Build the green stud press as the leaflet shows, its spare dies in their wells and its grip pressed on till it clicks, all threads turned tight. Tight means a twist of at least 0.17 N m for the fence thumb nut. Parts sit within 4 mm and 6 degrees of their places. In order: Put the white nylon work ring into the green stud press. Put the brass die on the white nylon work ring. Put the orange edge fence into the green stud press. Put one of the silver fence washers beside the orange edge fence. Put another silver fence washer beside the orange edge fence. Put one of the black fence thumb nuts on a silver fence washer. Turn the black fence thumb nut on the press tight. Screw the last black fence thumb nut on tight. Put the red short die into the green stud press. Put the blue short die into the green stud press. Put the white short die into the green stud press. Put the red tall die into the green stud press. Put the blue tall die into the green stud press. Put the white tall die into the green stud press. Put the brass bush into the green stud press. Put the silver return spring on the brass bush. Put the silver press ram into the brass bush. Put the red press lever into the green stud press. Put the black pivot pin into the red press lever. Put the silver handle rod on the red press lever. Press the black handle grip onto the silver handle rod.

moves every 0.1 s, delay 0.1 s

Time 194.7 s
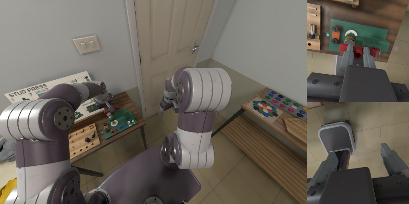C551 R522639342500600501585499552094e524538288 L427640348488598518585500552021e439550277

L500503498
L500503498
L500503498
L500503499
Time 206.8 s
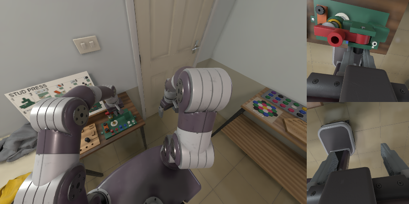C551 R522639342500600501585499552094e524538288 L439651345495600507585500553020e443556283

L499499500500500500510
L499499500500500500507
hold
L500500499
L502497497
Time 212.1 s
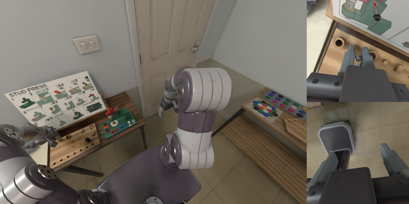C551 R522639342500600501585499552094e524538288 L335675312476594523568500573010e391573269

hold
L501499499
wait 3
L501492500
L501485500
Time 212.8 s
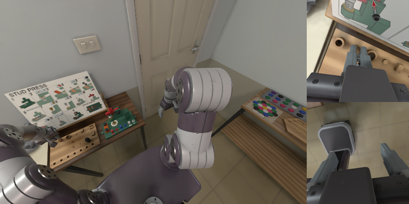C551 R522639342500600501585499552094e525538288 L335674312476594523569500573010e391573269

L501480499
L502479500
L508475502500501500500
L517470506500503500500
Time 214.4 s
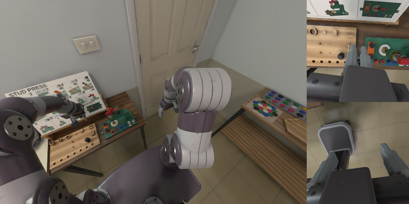C551 R522639342500600501585499552094e524538288 L394637336487594531593501538010e427546265

L552478520500512499500
L552478520500512499500
L551478519500511499500
L548480518500510499500
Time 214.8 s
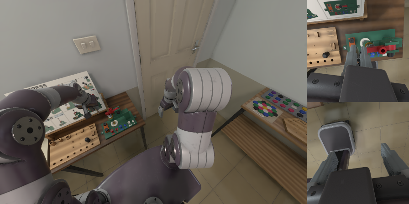C551 R522639342500600501585499552094e524538288 L415628344492594532597501523010e435544265

L539489514500508499500
L527499509500506499500
L514502505
hold
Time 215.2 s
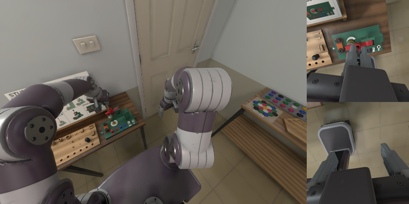C551 R522639342500600501585499552094e524538288 L427626349495594532599500514010e438544267

L500499499501500500500
hold
L500499499
hold
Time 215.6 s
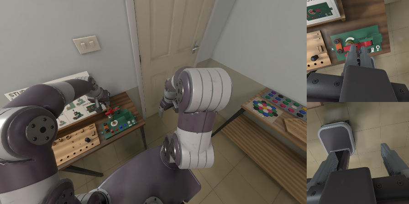C551 R522639342500600501585499552094e524538288 L427626349495594533599500514010e439544267

L500501499
L499503498
L499504498
L500504498
L500504499
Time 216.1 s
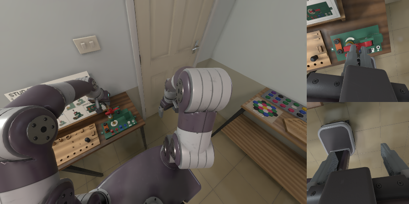C551 R522639342500600501585499552094e524538288 L427627349495594533599500514010e439544267

L500504499
L500504499
L500504499
L500504499
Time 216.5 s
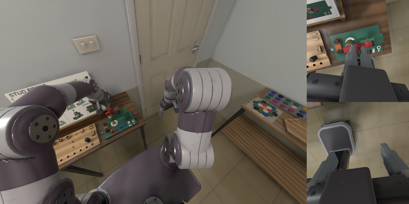C551 R522639342500600501585499552094e524538288 L427630349495594533599500514010e438545268

L500504498
L500503498
L500503499
L500504499
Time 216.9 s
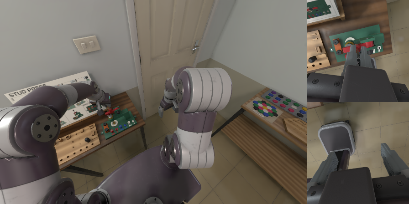C551 R522639342500600501585499552094e524538288 L427631349495594533599500514010e438545268

L500504499
L500504499
L500504499
hold
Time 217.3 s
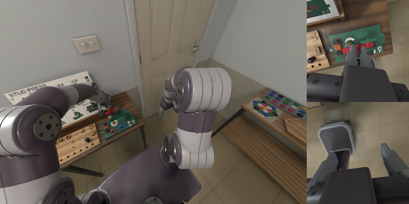C551 R522639342500600501585499552094e524538288 L427633349495594533599500514010e438546269

hold
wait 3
L499499498
hold
hold
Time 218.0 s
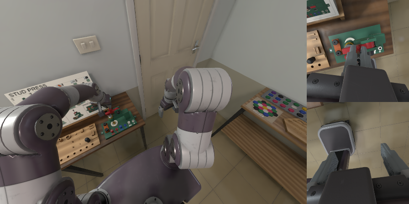C551 R522639342500600501585499552094e524538288 L427634349495594533599500514010e438546269

hold
L500499498500500500510
L500499498500500500506
hold
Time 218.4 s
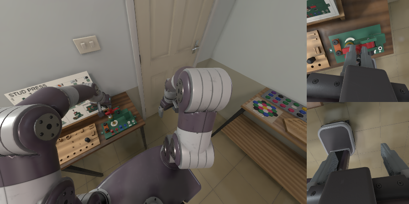C551 R522639342500600501585499552094e524538288 L427634348495594533599500514020e438546269

hold
L500493499
L500481499
L500472499
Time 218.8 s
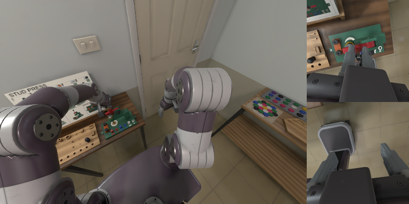C551 R522639342500600501585499552094e524538288 L427632348495594533599500514016e438545268

L500469499
L496473496500499500503
L489481490501496500500
L479496481501493500503
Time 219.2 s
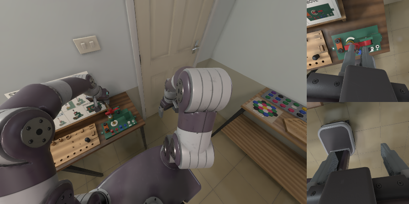C551 R522639342500600501585499552094e524538288 L426622348495594533599500515018e439543265

L469512473501490500500
L464524469501489500504
L463529469501488500500
L464532470501488500503
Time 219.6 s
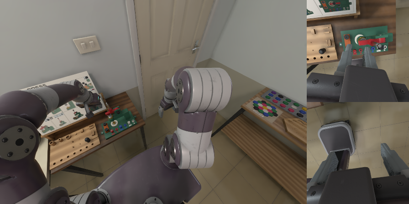C551 R522639342500600501585500552094e524538288 L413627337491593534596499529025e435541258

L466536471501489501500
L469539473501490501500
L471542475500490501500
L473544476500491502505
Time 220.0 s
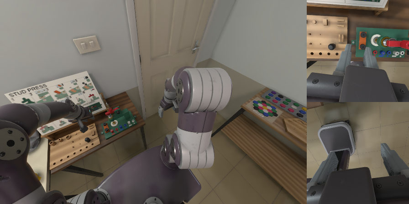C551 R522639342500600501585499552094e524538288 L400642326485593534590498543028e430544259

L473545477501491502500
L474545477501491501500
L475543478501491501500
L478539481500493501503
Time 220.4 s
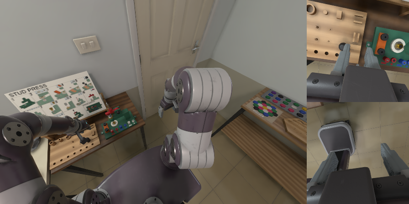C551 R522639342500600501585499552094e524538288 L389661316480593532584499555033e421552265

L484533486500496501500
L491523491500498501500
hold
L499502497
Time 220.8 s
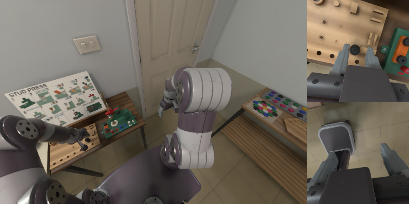C551 R522639342500600501585499552094e524538288 L384673312477592531581500559036e416558268

hold
hold
L499505499
L499511499
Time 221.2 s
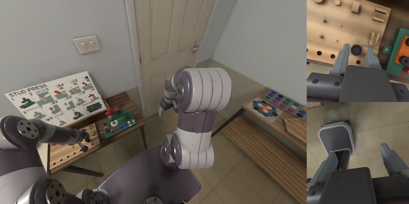C551 R522639342500600501585499552094e524538288 L384673312477592531580500559036e416558269

L499513499
L499511499
L500509499
L501508500
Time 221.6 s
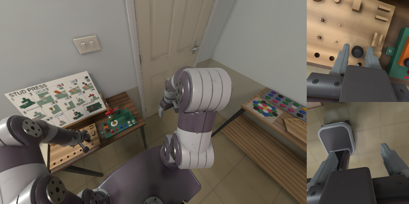C551 R522639342500600501585499552094e524538288 L383678311477592531580500559036e414562271

L501507500
L500506499
hold
hold
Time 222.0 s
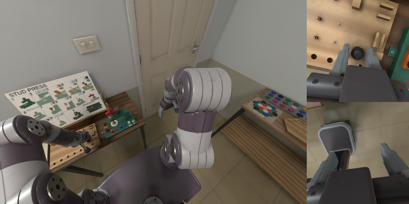C551 R522639342500600501585499552094e524538288 L383681311477592531580500559036e413564272

hold
L501499500501500500482
hold
hold
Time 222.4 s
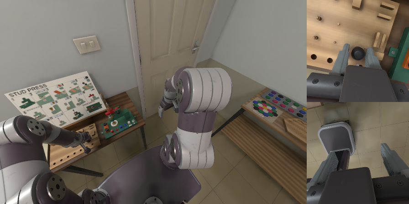C551 R522639342500600501585499552094e524538288 L383681312477592531580500559036e413564272

L500499499
hold
hold
hold
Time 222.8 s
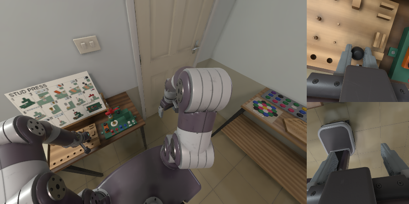C551 R522639342500600501585499552094e524538288 L383681311477592532580500559027e413564272

hold
hold
hold
L501499500
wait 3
L500492499
L500483499
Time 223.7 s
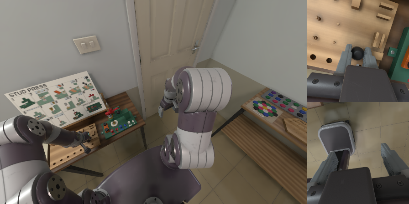C551 R522639342500600501585499552094e524538288 L384681312477592532580500559027e413563272

L502473500
L505467502499501500500
L511462508499503500500
L518458515500506500500
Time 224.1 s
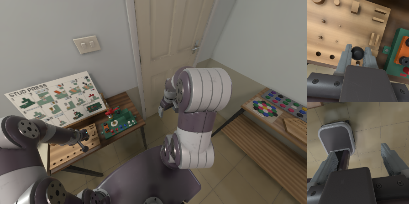C551 R522639342500600501585499552094e524538288 L385670312477592531581500559027e419555266

L525458520500508500500
L529461523500509499500
L531462525501510499500
L531463526501510499500
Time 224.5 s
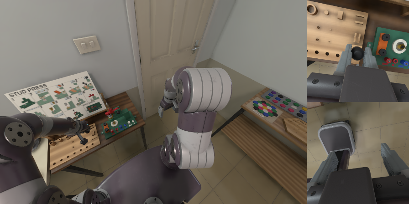C551 R522639342500600501585499552094e524538288 L394653321481592534587500549027e428546261

L531462526500510499500
L531462525500510499500
L530462525501510499500
L530463524501510499500
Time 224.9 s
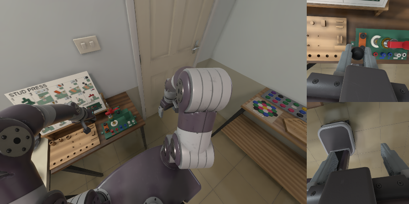C551 R522639342500600501585499552094e524538288 L407638331486592536593500537027e434542258

L530462524500510500500
L530462524500510500500
L529464524500510500500
L527467522501509499500
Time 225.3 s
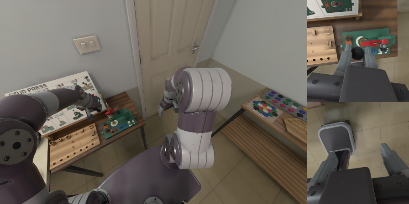C551 R522639342500600501585499552094e524538288 L419622342491592538597500523027e438540258

L521479518501507499500
L515491512500505500500
hold
L502499501
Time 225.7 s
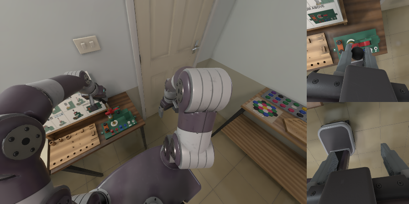C551 R522639342500600501585499552094e524538288 L426615348494592539599500515027e439541261

hold
hold
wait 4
L499501499501500500500
L499502499502500499500
